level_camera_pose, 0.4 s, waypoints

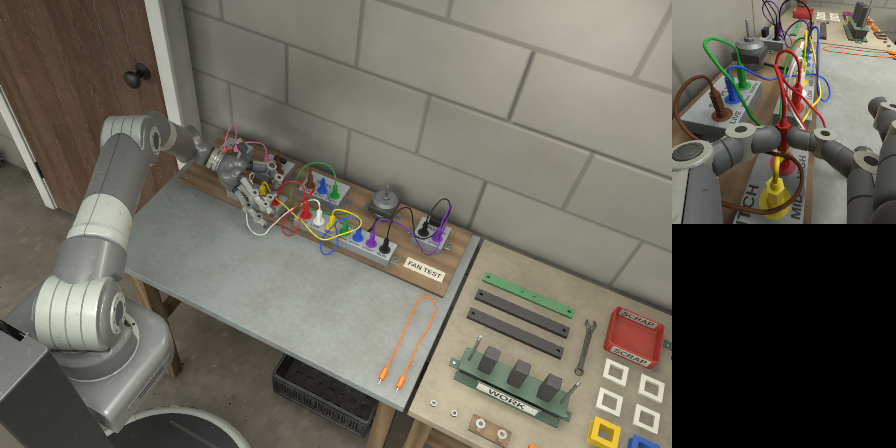R -88 1203 1105, 90 34 -27, -29 0 -96, 4, tips 0 -15 159, 30 94 177, 0 12 162, -30 94 177. Base. Camera 1289, 5 77 64, 100 -6 0
R478801526590534473471500404004t500500500i500500500m500500500r500500500 B500500500

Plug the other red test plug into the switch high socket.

R478801525590534473471500404000t500511493m500482489
